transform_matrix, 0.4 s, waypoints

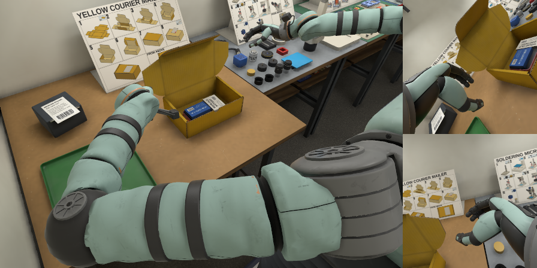R 658 -246 186, 37 76 -53, 90 -44 0, 40, tips 12 13 104, 18 65 106, 3 66 105. L 594 210 147, 27 -15 -95, -84 45 -31, 39, tips 12 -13 104, 18 -65 105, 3 -65 105. Base. Camera 49 453 647, 55 -43 -72, -62 -79 0
right matrix: 0.236 0.898 0.372 0.658 0.476 -0.440 0.761 -0.246 0.847 -0.003 -0.531 0.186; gripper: 0.040; thumb: 0.012 0.013 0.104; index: 0.018 0.065 0.106; middle: 0.003 0.066 0.105
left matrix: -0.478 -0.835 0.273 0.594 -0.879 0.453 -0.152 0.210 0.003 -0.312 -0.950 0.147; gripper: 0.039; thumb: 0.012 -0.013 0.104; index: 0.018 -0.065 0.105; middle: 0.003 -0.065 0.105
base: 0.000 0.000 0.000

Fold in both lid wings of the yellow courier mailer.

right gripper: 0.039; thumb: 0.013 0.013 0.104; middle: 0.003 0.065 0.105
left matrix: -0.283 -0.920 0.270 0.645 -0.912 0.172 -0.372 0.198 0.296 -0.351 -0.888 0.178; index: 0.018 -0.066 0.105; middle: 0.003 -0.066 0.105
